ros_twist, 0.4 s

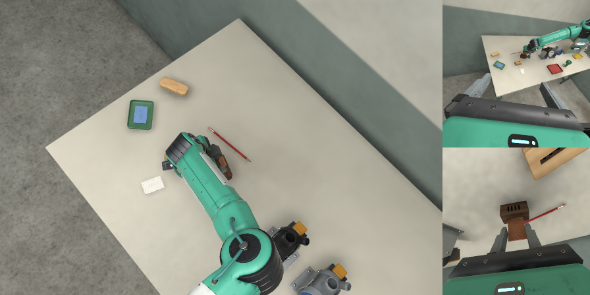R 679 -528 885, 17 -48 -86, 94 34 0, 39. L 698 79 1247, 12 -84 -52, -98 -19 9, 110. Camera 235 -424 2052, 39 -9 -92, -5 -100 8

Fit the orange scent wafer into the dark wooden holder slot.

right_twist: {linear: {x: -0.001, y: 0.000, z: -0.024}, angular: {x: 0.00, y: 0.00, z: 0.00}}
right_gripper: {position: 0.028}
left_twist: {linear: {x: 0.000, y: 0.000, z: 0.000}, angular: {x: 0.00, y: 0.00, z: 0.00}}
left_gripper: {position: 0.110}
